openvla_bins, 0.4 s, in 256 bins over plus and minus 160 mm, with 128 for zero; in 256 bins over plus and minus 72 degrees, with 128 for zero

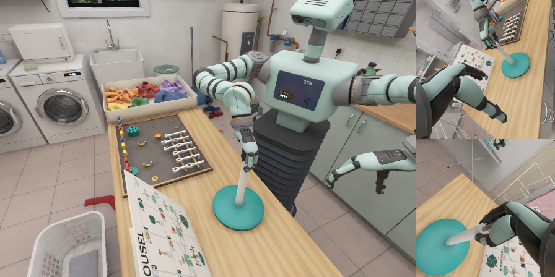R 118 78 605, -3 79 61, 23 60 -76, 18, tips 12 24 104, 18 54 105, 4 54 105. L 324 104 436, -3 81 59, 97 15 -17, 81, tips 13 10 103, 18 -89 104, 3 -90 105. Base. Camera 647, 2 -80 -60

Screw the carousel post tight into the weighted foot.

128 128 127 125 195 179 9 128 128 128 128 128 128 128 128 128 128 128 128 128 128 128 255 128 128 128 128 128 128 128 128 128 128 128 128
